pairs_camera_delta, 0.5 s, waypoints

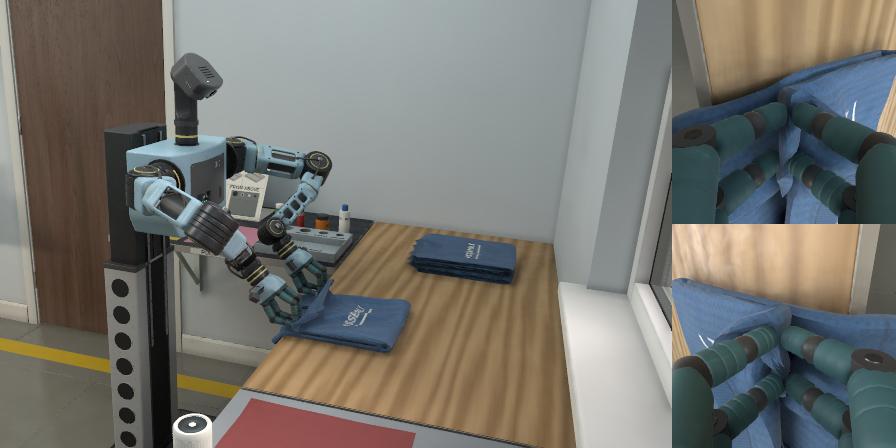R -110 249 1683, 64 76 2, -71 59 40, 0, tips 19 -11 129, 19 6 128, -19 7 129, -19 -6 129. L -47 191 1877, 64 77 2, 71 -58 -39, 0, tips 18 11 129, 19 -5 128, -19 -8 129, -19 7 129. Base. Camera 779, 5 -95 -30

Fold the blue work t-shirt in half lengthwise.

R: position x=-5 y=+1 z=+2 rotation rx=-0.1 ry=+0.1 rz=-0.1 thumb thumb_x=+0 thumb_y=+20 thumb_z=-11 index index_x=+0 index_y=-27 index_z=-18 middle middle_x=+0 middle_y=-28 middle_z=-19 ring ring_x=+0 ring_y=+28 ring_z=-19 | L: position x=-5 y=+2 z=+1 rotation rx=-0.3 ry=+0.3 rz=-1.1 thumb thumb_x=+0 thumb_y=-19 thumb_z=-10 index index_x=+0 index_y=+25 index_z=-18 middle middle_x=+0 middle_y=+28 middle_z=-19 ring ring_x=+0 ring_y=-28 ring_z=-19
